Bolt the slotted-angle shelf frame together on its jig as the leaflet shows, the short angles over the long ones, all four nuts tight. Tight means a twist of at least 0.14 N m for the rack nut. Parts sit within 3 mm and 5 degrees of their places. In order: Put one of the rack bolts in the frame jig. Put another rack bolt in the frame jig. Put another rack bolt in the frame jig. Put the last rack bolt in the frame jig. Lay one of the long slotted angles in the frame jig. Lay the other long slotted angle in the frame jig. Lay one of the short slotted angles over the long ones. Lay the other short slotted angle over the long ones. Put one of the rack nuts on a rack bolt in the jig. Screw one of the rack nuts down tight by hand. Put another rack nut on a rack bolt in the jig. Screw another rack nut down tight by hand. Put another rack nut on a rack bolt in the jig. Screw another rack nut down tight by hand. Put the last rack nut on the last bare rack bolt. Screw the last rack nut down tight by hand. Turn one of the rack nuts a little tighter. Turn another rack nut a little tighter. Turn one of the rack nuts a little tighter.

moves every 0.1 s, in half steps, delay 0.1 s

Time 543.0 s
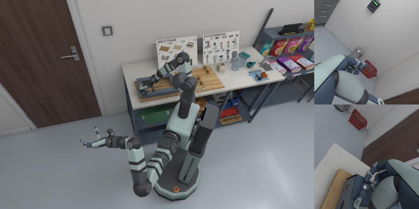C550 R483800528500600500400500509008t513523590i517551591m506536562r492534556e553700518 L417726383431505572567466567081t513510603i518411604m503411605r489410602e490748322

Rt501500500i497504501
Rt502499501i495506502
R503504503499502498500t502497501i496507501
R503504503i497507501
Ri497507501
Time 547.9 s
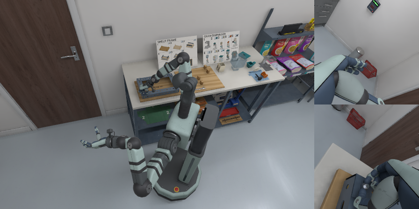C550 R483800528499600500401499514005t514525589i516547590m505536562r492534555e553700519 L417726383431505572566466567081t513510603i518411604m503411605r489410602e490748322

R508512501500532497500t502515493i502486492r500500497
R507512499500534497500t502515493i502485492m500500497
R508512501500536497500m500500497r500500498
R508514501500536497500r500500498
R508514501500534497500t505515492m500500497r500500498
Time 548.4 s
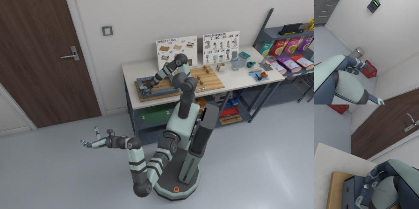C550 R483800528500600500409500541003t512526590i516548590m505536558r492534552e549697511 L417726383431505572566466567081t513510603i518411604m503411605r489410602e490748322

R508514501500528497500
R508514501499520498500m500500497r500500498
hold
R508512501499504496500
Rm500501499r500501498
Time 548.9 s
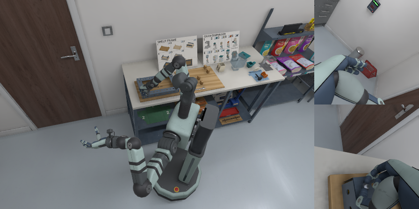C550 R483800528499600500417499556003t512526590i516548590m505536554r492534549e544696504 L417726383431505572566466567081t513510603i518411604m503411605r489410602e490748322

hold
R508514501499504498500
R508514501499508498500
R508514501500514497500m500501499r500501499
R508512501499522496500
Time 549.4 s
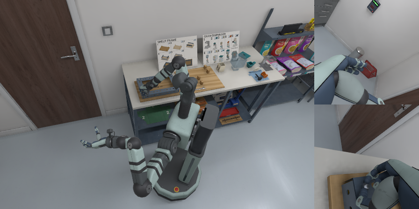C550 R483800528499600500419500559004t512526590i516548591m505537553r492535548e544696503 L417726383431505572567466567081t513510603i518411604m503411605r489410602e490748322

R508514501499526496500
R508514501499524498500
R508514501499516498500
Rt507516491
R508514501499504496500
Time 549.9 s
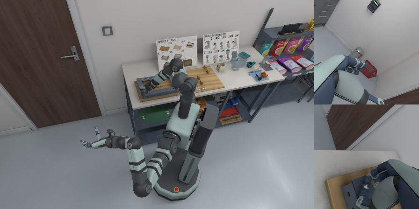C550 R483800528499600500430500572004t511526590i516548591m505538552r492536547e540696497 L417726383431505572566466566081t513510603i518411604m503411605r489410602e490748322

hold
hold
R504504502499502498500t505511495i502490495
R507508502t501503499i500497499
R507508499t499499500i499500500
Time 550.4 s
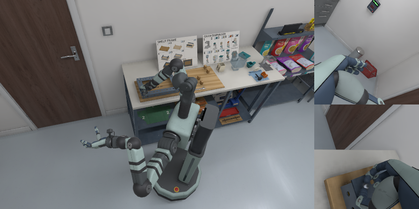C550 R484800528500600500431500572004t513527590i519547591m505538552r492536547e540696496 L417726383431505572567466566081t513510603i518411604m503411605r489410602e490748322

R504506499i496502500
R506504500t500498500
R507504502t500498500i499502500
Rt500495501i499504501
R507502502t501494501i498508501m500499504r500499503
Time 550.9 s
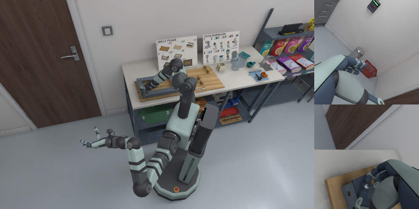C550 R484801528500600500431500573007t511524590i516550590m505538552r492536547e540696496 L417726383431505572566466567081t513510603i518411604m503411605r489410602e490748322

R506500500t502494501i498509502m500500505r500498505
R503498500t504495501i498509502m500500505r500498506
R501498502i499507501m500500505r500499505
Rt502501500i499505501m500499504r500500504
Rt500503500i499503501m500499504
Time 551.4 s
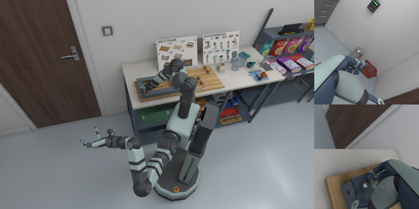C550 R484800528501600500431501573018t514518591i514560591m505538559r492534553e540695495 L417726383431505572567466566081t513510603i518411604m503411605r489410602e490748322

Ri499501501
Rt500502500
Ri500499501m500500501
Rt500501500
Ri500498501
R503502500500510500500
R503500500500530500500i500498501
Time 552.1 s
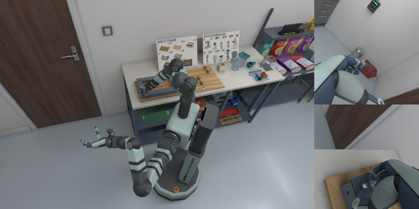C550 R484800528500600500433500575014t514522591i514559592m505537562r492534555e540696495 L417726383431505572566466567081t513510603i518411604m503411605r489410602e490748322

R503500500500552500500
R503500500500576500500i500499500
R503500500502584499500e453522466
R503500500503570500500
R503498500501546502500e475514498
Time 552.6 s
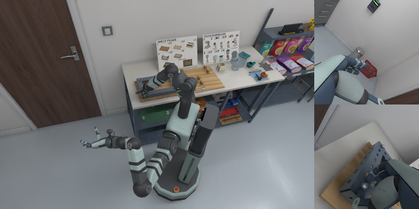C550 R484800528501600500483500599013t514522591i514557592m505537562r492534555e531699485 L417726383431505572566466567081t513510603i518411604m503411605r489410602e490748322

R503498500500522500500
hold
hold
hold
R501500502500496500500i500499499
R503500503500492500500t500503499i501496498m500500499
